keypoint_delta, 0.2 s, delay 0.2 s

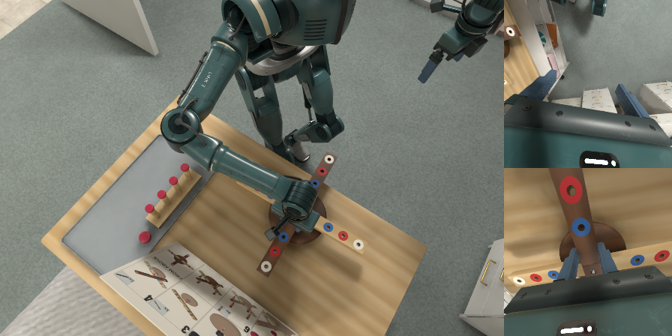R 93 881 224, 1 100 -1, -85 1 53, 36. L 459 654 562, 0 100 0, 83 0 56, 110. Base. Camera 965, -2 91 40, 100 2 0

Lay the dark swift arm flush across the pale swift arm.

R500510500492500505509500495 L500500500 B500500500
